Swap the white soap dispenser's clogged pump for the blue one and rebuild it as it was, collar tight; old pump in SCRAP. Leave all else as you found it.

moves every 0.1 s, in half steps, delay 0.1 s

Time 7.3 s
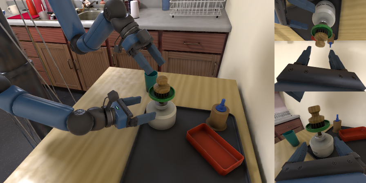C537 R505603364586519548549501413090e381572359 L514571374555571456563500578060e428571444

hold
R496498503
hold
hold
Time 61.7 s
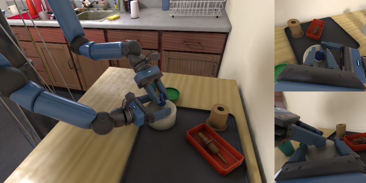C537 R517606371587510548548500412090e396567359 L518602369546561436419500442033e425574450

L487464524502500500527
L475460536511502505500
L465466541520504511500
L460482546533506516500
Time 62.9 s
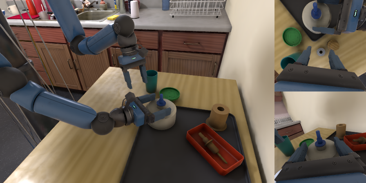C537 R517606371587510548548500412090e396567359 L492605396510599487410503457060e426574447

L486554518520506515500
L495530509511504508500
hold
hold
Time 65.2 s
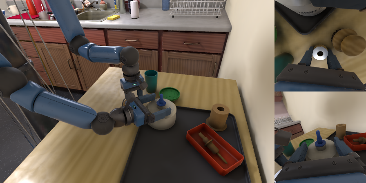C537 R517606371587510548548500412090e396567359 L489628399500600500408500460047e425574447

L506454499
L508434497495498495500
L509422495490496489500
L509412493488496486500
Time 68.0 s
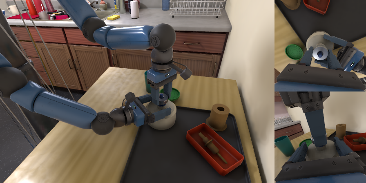C537 R517606371587510548548500412090e396567359 L516604371500600500420500439047e455549421

L506518497
hold
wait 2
L504504499
hold
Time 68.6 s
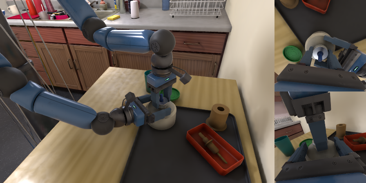C537 R517606371587510548548500412090e396567359 L516606370501600500420500439047e455550421

L504504497
hold
L506508497
L506510499
L504508499
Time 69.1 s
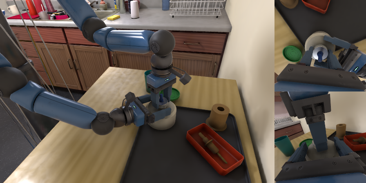C537 R517606371587510548548500413090e396567359 L516606370501600500420500439047e455550421

hold
hold
L504506497500546502500
L504506497502592502500
L504506499502608500500
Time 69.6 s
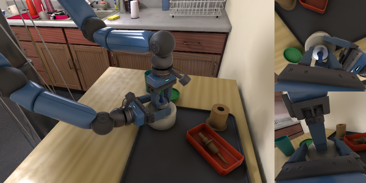C537 R517606371587510548548500412090e396567359 L516606370500600499408500460047e455549421

L504506499502608500500
L504506499502608500500
L506506499502610500500
L506506499502610500500
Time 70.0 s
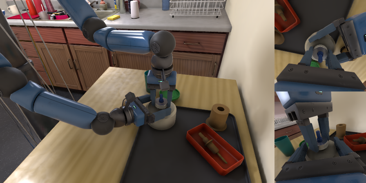C537 R517606371587510548548500412090e396567359 L516607370500600499409500541047e455549421

L506506499502608500500
L506506499502608500500
L506506497502610498500
L506506497500608498500
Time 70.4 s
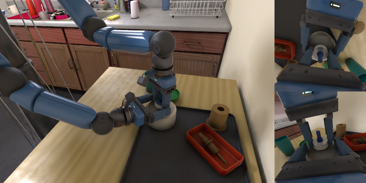C537 R517606371587510548548500412090e396567359 L516607370500600500469500595047e455549421

L506506497500608500500
L506506497502608500500
L506506497500610500500
L506506497500610500500
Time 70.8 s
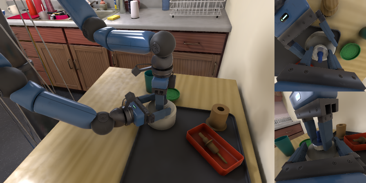C537 R517606372587510548548500412090e396567359 L516607371500600500549500587047e455549421

L506506497500610498500
L506506497500610498500
L506506497502608498500
L506504497502608498500
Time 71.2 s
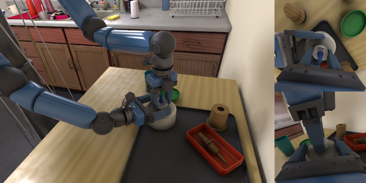C537 R517606371587510548548500412090e396567359 L516607371499600500597501522047e456549421

L506504497500608498500
L506504497500610498500
L506504497500610498500
L506504497500610498500
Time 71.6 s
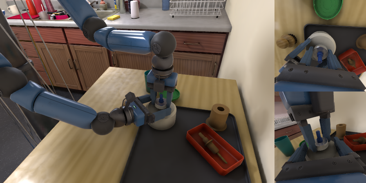C537 R517606371587510548548500412090e396567359 L516607371499600500582501443047e456549421

L504504497500608498500
L504504497500608498500
L504504497500610498500
L504504497500610500500
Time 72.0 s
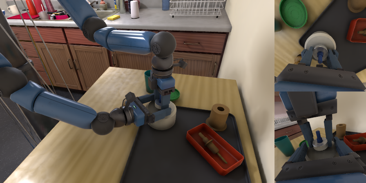C537 R518606371587510548548500412090e396567359 L516607371500600500513500401047e455549421

L504504497500602500510
L504504497498562500507
L504504497498522500500
hold
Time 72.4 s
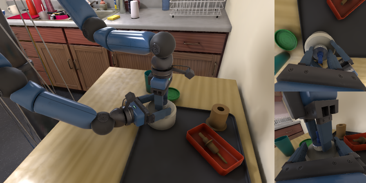C537 R517606371587510548548500412090e396567359 L516607370500600500456500410051e455549421

L506502499500492500500
L506502499500452500500
L506504499500412502500
L504504497498396502500
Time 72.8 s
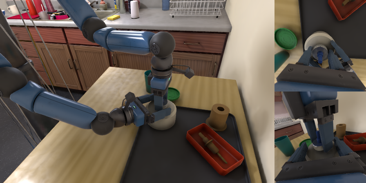C537 R517606371587510548548500412090e396567359 L516607370500600500478500402054e455549421

L506502497500392500500
L504504499500390500500
L504502499500392500500
L504504499500392502500
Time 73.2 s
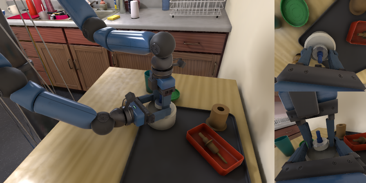C537 R517606371587510548548500412090e396567359 L516607370500600500557500418054e455550421

L506504497500392502500
L506504497500392500500
L506502499500392500500
L504504499500390500500
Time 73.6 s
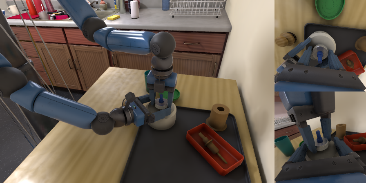C537 R517606371587510548548500412090e396567359 L516607370500600500599500487054e455549421

L504502499498390500500
L504504497498392502500
L506504499500392502500
L506504499500392502500
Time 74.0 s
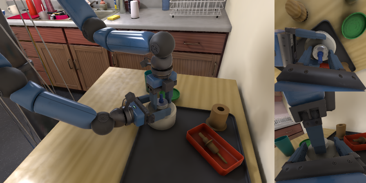C537 R517606371587510548548500412090e396567359 L516607370500600500583500556054e455549421

L504502497500392500500
L504502497500392500500
L504504499500392500500
L506504499500392502500
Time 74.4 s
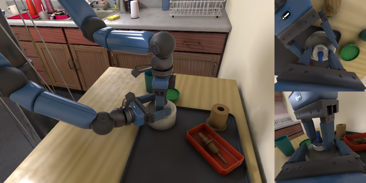C537 R517606371587510548548500412090e396567359 L516607370500600500515500599054e455549421

L506504497498390502500
L506502497500390500500
L504504499500392500500
L504504499500392500500
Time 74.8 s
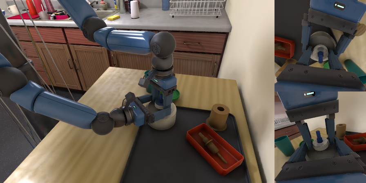C537 R517606371587510548548500412090e396567359 L516607370500600500429500570054e455549421

L504504499500392500500
L506502497500392500500
L504504497500392500500
L504504499500392500500
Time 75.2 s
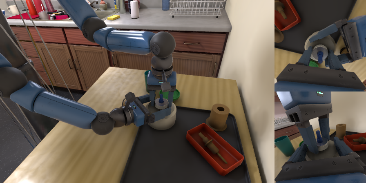C537 R517606371587510548548500412090e396567359 L516607370500600500400500495054e455549421

L504504499500398502500
L506502499500438500500
L506502497500480500500
hold
